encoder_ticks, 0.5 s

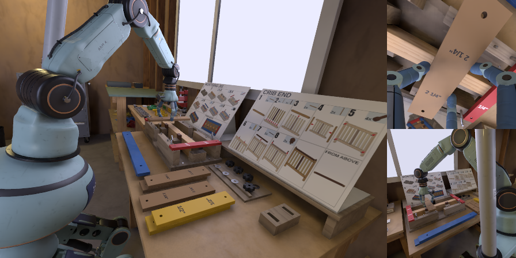R joints -37 26 92 -9 54 -50, 411 310 119, 0 -1 -100, -1 100 -1, 72, tips 0 -47 147, 37 21 146, -36 22 146. Torso joints 158. Base. Camera 88 -610 340, 45 85 -28, 89 -45 8
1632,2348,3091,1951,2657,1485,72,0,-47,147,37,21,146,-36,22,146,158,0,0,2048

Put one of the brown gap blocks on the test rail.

1588,2448,2958,1949,2690,1524,57,0,-37,145,34,15,145,-34,16,145,158,0,0,2048
